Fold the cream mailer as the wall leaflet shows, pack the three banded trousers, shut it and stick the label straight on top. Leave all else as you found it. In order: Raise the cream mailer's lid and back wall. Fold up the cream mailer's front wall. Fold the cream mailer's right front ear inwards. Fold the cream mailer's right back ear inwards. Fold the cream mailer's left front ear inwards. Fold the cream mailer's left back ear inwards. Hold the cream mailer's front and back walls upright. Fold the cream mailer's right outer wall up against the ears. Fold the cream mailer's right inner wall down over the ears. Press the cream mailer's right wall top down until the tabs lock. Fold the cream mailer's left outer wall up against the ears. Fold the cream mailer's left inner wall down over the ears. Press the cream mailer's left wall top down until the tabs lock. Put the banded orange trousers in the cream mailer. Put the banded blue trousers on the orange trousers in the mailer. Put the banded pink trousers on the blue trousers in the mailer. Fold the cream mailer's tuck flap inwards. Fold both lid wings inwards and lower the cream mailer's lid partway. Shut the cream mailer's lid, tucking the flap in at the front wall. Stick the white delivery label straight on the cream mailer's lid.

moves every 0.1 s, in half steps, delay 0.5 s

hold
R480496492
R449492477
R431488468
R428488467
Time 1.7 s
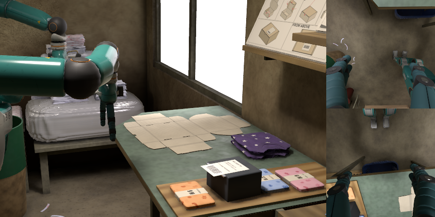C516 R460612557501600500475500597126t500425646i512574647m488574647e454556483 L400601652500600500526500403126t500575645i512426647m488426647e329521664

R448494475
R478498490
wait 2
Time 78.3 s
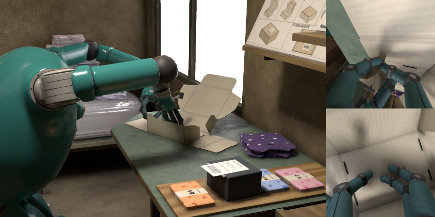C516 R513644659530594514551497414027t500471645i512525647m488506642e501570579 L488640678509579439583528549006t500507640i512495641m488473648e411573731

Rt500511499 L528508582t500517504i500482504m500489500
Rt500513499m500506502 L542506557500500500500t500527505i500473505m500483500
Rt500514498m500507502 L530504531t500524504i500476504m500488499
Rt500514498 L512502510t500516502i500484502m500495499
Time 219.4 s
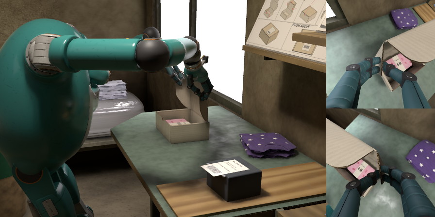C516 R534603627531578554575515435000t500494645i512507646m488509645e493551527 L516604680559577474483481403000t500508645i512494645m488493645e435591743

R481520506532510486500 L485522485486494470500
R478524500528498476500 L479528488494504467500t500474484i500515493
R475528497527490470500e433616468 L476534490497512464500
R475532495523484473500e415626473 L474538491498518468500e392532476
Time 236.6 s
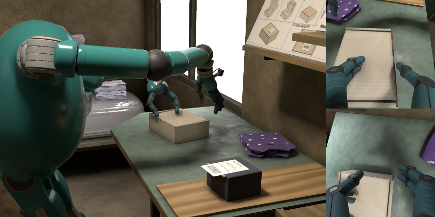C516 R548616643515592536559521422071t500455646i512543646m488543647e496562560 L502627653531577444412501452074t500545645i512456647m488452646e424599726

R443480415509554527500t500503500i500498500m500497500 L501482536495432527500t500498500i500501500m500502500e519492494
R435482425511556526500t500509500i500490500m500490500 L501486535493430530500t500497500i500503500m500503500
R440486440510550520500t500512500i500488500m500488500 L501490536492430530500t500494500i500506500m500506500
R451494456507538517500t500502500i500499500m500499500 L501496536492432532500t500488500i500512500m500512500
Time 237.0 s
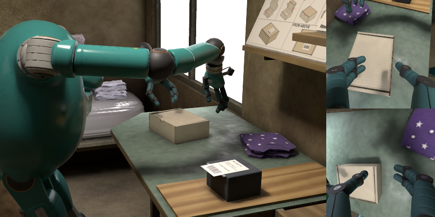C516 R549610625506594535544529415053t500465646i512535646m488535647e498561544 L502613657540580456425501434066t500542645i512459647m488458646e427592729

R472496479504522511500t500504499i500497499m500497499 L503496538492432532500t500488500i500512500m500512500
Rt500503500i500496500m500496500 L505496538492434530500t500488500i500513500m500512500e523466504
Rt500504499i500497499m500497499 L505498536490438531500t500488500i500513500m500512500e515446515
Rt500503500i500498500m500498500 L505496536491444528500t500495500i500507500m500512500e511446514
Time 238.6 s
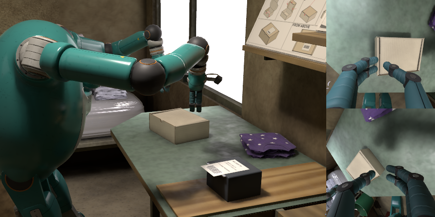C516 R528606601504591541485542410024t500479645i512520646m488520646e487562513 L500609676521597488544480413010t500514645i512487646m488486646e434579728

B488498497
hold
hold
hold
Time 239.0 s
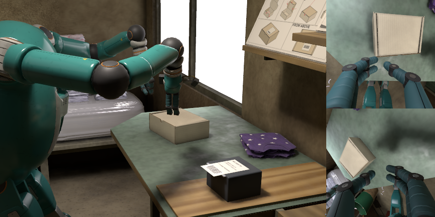C516 R507604588507591542482542411024t500479645i512520646m488520646e464562502 L482608664522597488540480411012t500515646i512486647m488486647e419578719

hold
hold
hold
hold
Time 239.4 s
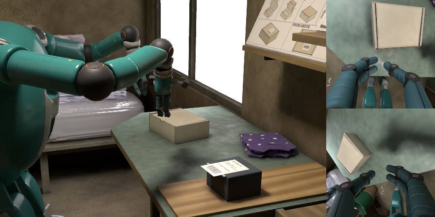C516 R505605587507591541482542411024t500479645i512520646m488520646e460562501 L480609663521597487540480411012t500515646i512486647m488486647e417578718

hold
hold
R508496470501518504500
R519494437503538507500
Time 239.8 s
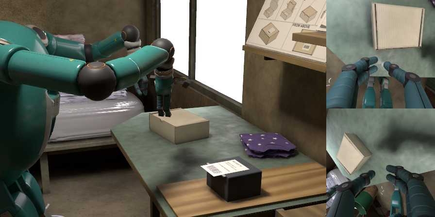C516 R504605587507591541482542411024t500479645i512520646m488520646e460562501 L480608663521597488540480411012t500515646i512486647m488486647e417578718

R524492412506550509500
R526492401506554509500
R527492397507552507500
R527494397509546502500
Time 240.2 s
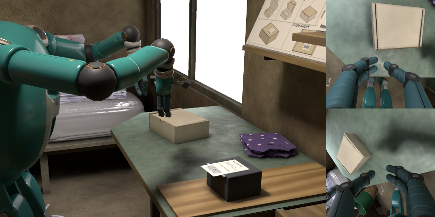C516 R505605585508591541476542412024t500479645i512520646m488520646e460562499 L480609663521597487540480411012t500515646i512486647m488486647e417578718

R527496395510542498500
R527498395513538493500
R527500395515532491500
R527500395516528487500
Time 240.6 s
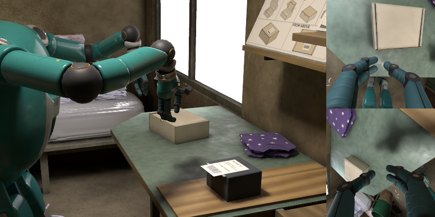C516 R511603564519589541443544431024t500479645i512520646m488520646e451560485 L480609663521597487540480411012t500515646i512486647m488486647e417578718

R527502395517526481500
R523506398519520474500
R512524414520512466500e427494459
R501542431521506459500e428502465
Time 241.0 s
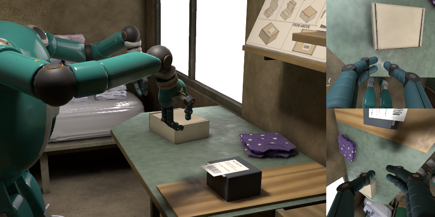C516 R517602541534584541428552454024t500479645i512520646m488520646e438558472 L480609663521597487540480411012t500515646i512486647m488486647e417578718

R495550442520502455500
R496546450516500456500
R494546458513500463500
R496528470508500476500
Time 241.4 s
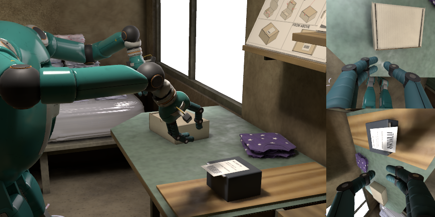C516 R522604520555569546434570473024t500479645i512520646m488520646e423557462 L480609663521597487540480411012t500515646i512486647m488486647e417578718

hold
R500500500500500498500
hold
R500506502502500498500
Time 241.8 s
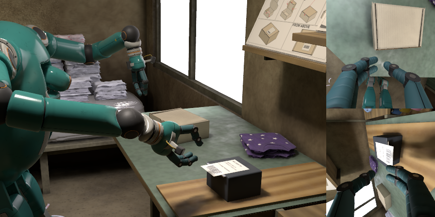C516 R522613509572543554459590483024t500479645i512520646m488520646e409571458 L480609663521597487540480411012t500515646i512486647m488486647e417579718

R509526504506500487500
R518548507512500475500
R522554510511502473500
R527542513508502478500
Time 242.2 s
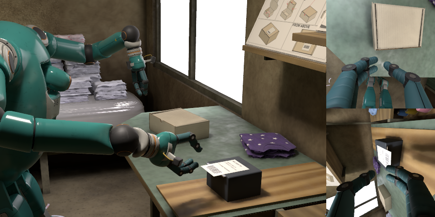C516 R521615508574540554463591484024t500479645i512520646m488520646e407576458 L480609663521597487540480411012t500515646i512486647m488486647e417578718

R528528517505500485500
R528518519504500491500
R526510519
R524506518
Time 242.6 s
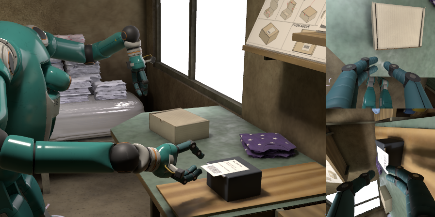C516 R525623509579525556476597490024t500479645i512520646m488520646e405598466 L480609663521597487540480411012t500515646i512486647m488486647e417579718

R514504511
hold
R500500500
Rt500503500i500497500m500497500
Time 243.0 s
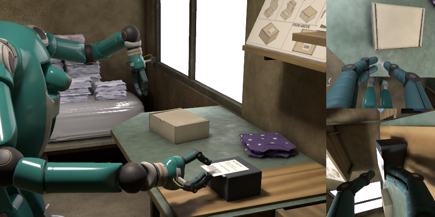C516 R531627513580517557484598493024t500479645i512520646m488520646e410608476 L480609663521597488540480411012t500515646i512486647m488486647e417578718

Rt500504500i500496500m500496500
Rt500504500m500496500
Rt500504500i500496500m500496500
Rt500504500i500496500m500496500
Rt500504500m500496500
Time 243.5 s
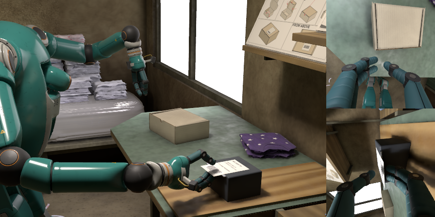C516 R533627514580517557484598493023t500480645i512520646m488519646e412608477 L480609663521597487540480411012t500515646i512486647m488486647e417578718

Rt500504500i500496500m500496500
Rt500504500i500496500m500496500
Rt500504500i500496500m500496500
Rt500504500i500496500m500496500
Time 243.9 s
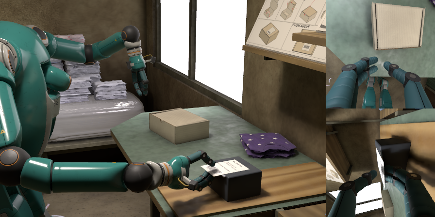C516 R533627515580517557484598493013t500485645i512515646m488515646e412608477 L480609663521597487540480411012t500515646i512486647m488486647e417578718

Rt500504500i500496500m500495500
Rt500504500i500496500m500495500
Rt500499500i500496500
Rt500503498i500499499m500497498
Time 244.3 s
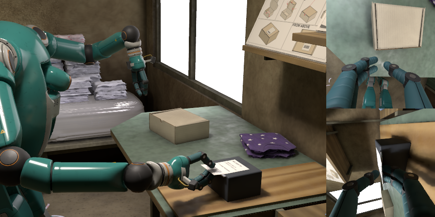C516 R533627515580517557484598493004t500490645i512511646m488510646e412608477 L480609663521597487540480411012t500515646i512486647m488486647e417578718

Rt500509495i500495497m500494496
Rt500516492i500492496m500490495
Ri500491496m500489495
Ri500491496
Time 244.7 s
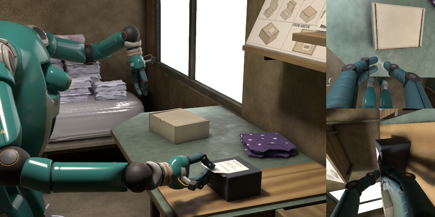C516 R533627514580517557484598493000t500492646i512507647m488507647e411608477 L480609663521597487540480411012t500515646i512486647m488486647e417578718

Rm500488495
hold
hold
hold
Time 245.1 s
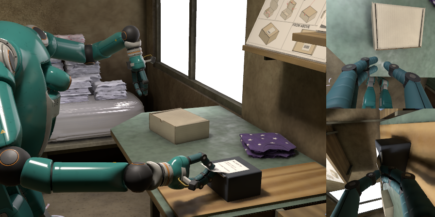C516 R533627515580517557484598493000t500494644i512506646m488507646e412608477 L480609663521597487540480411012t500515646i512486647m488486647e417578718

hold
R500500498
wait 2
R500486498 L524500518500498500500
R500470498 L550500539500494500500
R498460498 L567498550500492500500
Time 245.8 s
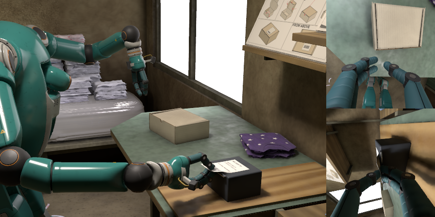C516 R533627515580517557484598493000t500494644i512506645m488506646e412608477 L480609663521597487540480411012t500515646i512486647m488486647e417578718

R493454503 L572498555500492500500
R480444514498500502500 L565500551500492498500
R466440533497500505500 L551500541500494498500
R458454565499498504500 L529500523
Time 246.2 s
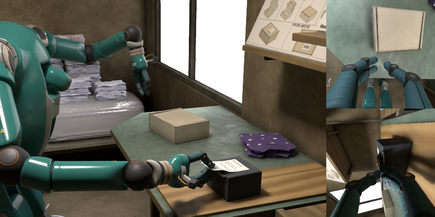C516 R533624514581517557484598493000t500494644i512506646m488506646e412606475 L485609667521597488542480411012t500515646i512486647m488486647e418578718

R455474594
R467488606500496502500
R483494603500496502500e566422504
R492502605498496502500e572456523
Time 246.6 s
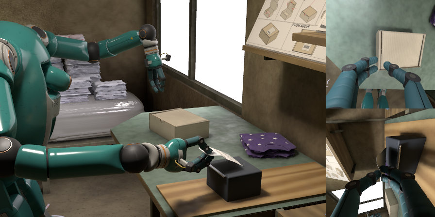C516 R529612518580519556482598492000t500494644i512506646m488506646e410594466 L499608678522597489547479414012t500515646i512486647m488486647e422575716

R495506613498494502500
R499504620498492502500
R501504622498494502500 L500500500
R501502622498494502500
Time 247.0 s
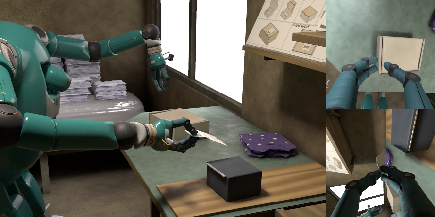C516 R521608539579520558481598492000t500494644i512506646m488506646e419575462 L500609679522597489547479414012t500515646i512486647m488486647e423575715

R501502622498494502500
R499502622498494500500
R497502623498494500500
R493502622
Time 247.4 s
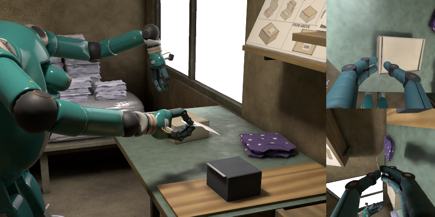C516 R521609565576521561480598491000t500494644i512506646m488506646e436572472 L500609679522597489547480414012t500515646i512486647m488486647e423575715

R488502620498496502500
R482504619498496502500
R474504619498496502500
R465506613499498504500
